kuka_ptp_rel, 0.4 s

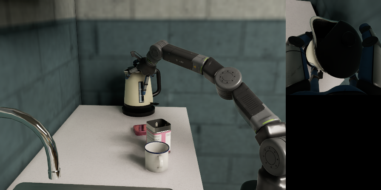R joints -135 -56 -121 36 116 -55 -61, 735 -392 198, 63 -40 -66, -60 -80 -8, 118, tips 0 -65 147, 90 0 145, 1 68 147, -97 0 142. Camera 65 935 555, 42 -86 -29, -90 -44 0

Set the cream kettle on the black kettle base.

PTP_REL {A1 1.87, A2 0.42, A3 0.21, A4 3.66, A5 -0.25, A6 1.55, A7 1.96}
GRIP(102.7)
